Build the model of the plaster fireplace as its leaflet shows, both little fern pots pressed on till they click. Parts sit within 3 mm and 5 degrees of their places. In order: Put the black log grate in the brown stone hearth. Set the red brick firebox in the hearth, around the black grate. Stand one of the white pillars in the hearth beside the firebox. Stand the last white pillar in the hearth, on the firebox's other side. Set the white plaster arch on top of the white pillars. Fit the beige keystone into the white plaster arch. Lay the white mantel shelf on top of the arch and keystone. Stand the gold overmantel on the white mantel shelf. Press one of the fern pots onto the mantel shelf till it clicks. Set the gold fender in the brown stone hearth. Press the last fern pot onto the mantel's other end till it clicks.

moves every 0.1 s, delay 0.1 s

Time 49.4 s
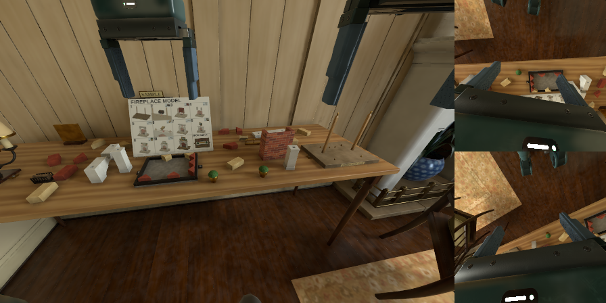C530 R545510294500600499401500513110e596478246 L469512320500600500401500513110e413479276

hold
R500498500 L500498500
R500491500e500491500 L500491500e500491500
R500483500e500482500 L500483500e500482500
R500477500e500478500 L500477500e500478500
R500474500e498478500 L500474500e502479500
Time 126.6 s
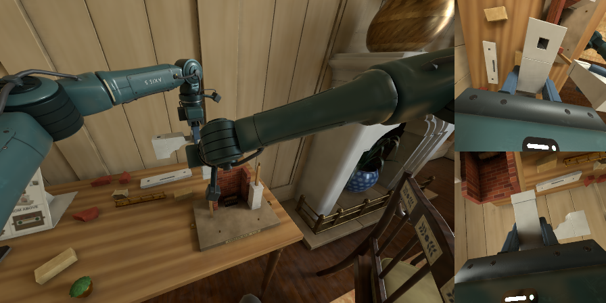C530 R484562342476565572405500469037e567501290 L472560368500600500532500405040e424515311

R500503499
hold
hold
R501504499
R501509499
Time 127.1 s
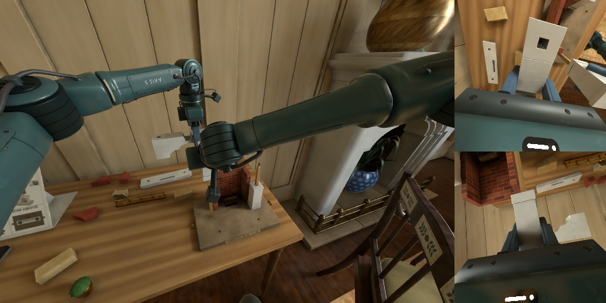C530 R484564342476565572405500469037e566502291 L472560368500600500532500405040e424515311

R500516499500500500500
R500522498
R501531498
R501536498
R501539498
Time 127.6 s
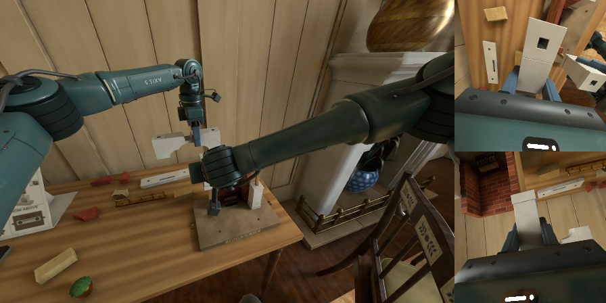C530 R484573342476564573405500469037e565507294 L472560368500600500532500405040e424515311

R501539498
R501539498
R501539498
R501538498
R501538498
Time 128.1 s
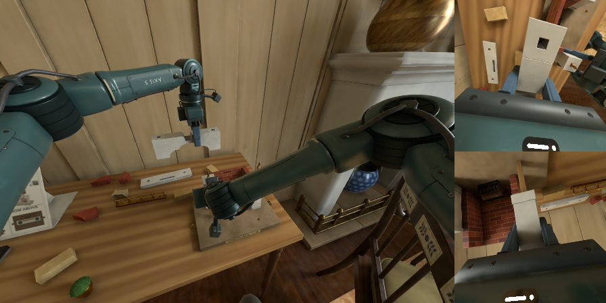C530 R484597342476565572405500469037e561521300 L472560368500600500532500405040e424515311

R501534498
R501527498
R501520498
R501514498e496508501
R500510498e497506501
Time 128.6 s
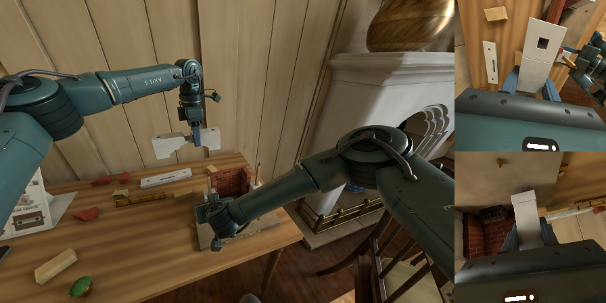C530 R484612342476565572405499469037e559533302 L472560368500600500532500405040e424515311

R500508498e497504500
R501506499e497502500
R501503499e500502500
hold
hold
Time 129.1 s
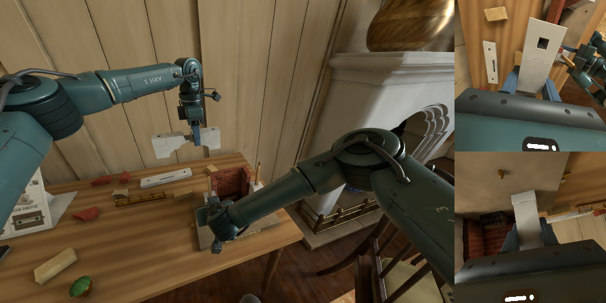C530 R484614342476565572405499469037e557534303 L472559368500600500532500405040e424515311

hold
hold
R500499500
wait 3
R500500500500500500518
hold
hold
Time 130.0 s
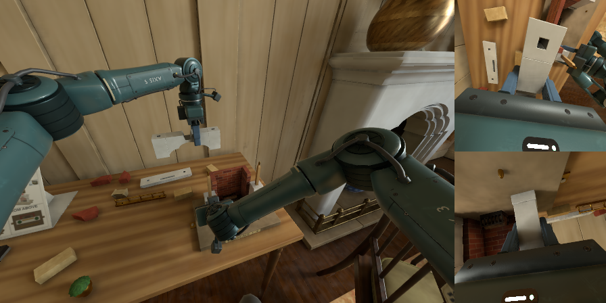C530 R484614342476565572405499469037e557534302 L472559368500600500532500405040e424515311

hold
R501498497
R503495491
R505489485501500500500
R508482479
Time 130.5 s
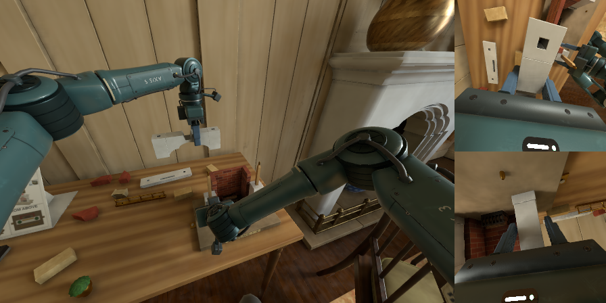C530 R484613341476565572405499469055e558533302 L472559368500600500532500405040e424515311

R509479476500502500533
R510479477498507500500
R513480479496514499500
R519481483494523499500
R525481487493529500500
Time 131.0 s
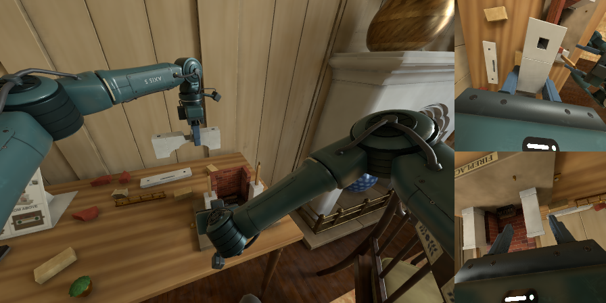C530 R489603330481566573403499476071e560525301 L472559368500600500532500405040e424515311

R528484492493532500500
R529487496492533501500
R528489499492533502500
R528491501493533503500
R526493502493533504500
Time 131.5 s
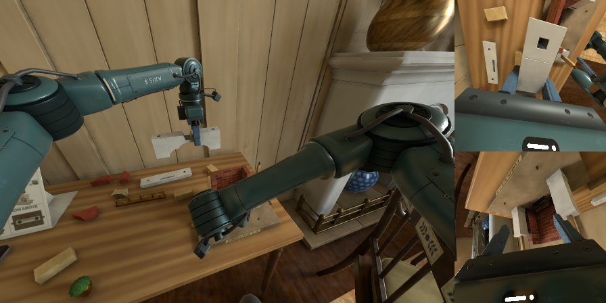C530 R504594325523577560407500537088e560523301 L472559368500600500532500405040e424515311

R524494502494533505500
R523494502495533506500
R521495503495533506500e506494498
R520495503496533506500e507490497
R519495503497533507500e511497498
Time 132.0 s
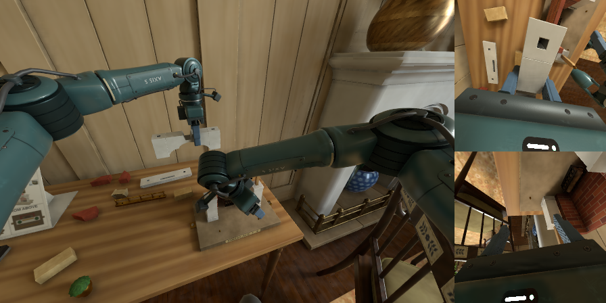C530 R517591326544585528446500584088e564524300 L472559368500600500532500405040e424515311

R518496503498532508500
R517496504499532508500
R516496504500532508500
R515496505501532508500
R515496506502533508500
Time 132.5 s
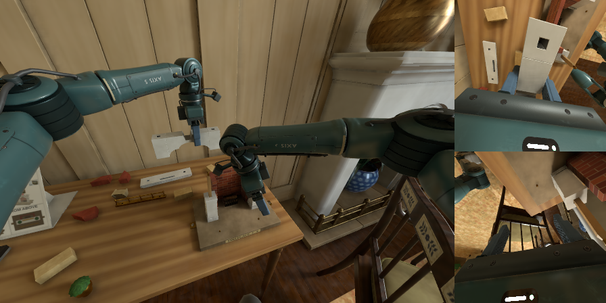C530 R526589328540592501500499600088e573525299 L472559368500600500532500405040e424515311

R515496506503532507500
R515496506503532507500
R514496507504533507500
R514496508506533506500
R515496508506532505500
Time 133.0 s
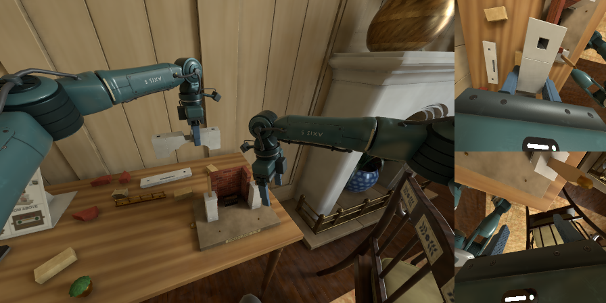C530 R535586332519597485563500577088e584527296 L472559368500600500532500405040e424515311

R515496508507532505500e521496489
R515496509507532504500 L503498498
R516495509508532503500 L508499495
R517495510508533502500 L518499491
R518495510508533501500 L532497484
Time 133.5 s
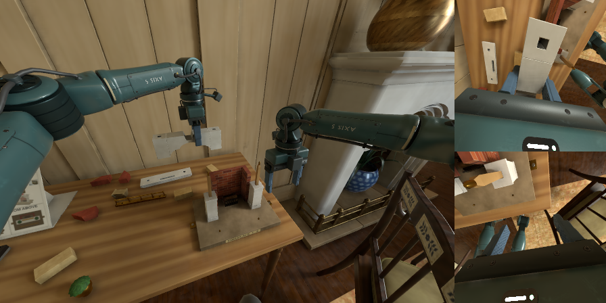C530 R543584336503600491596499527088e595525290 L473559367500600500532500405040e424515311

R518495510508532500500 L544494479
R518495510508532499500 L550490477499500500500
R519495510508533498500 L551487477499501499500
R520494510508533497500 L549485479
R521494510507533497500 L543488482
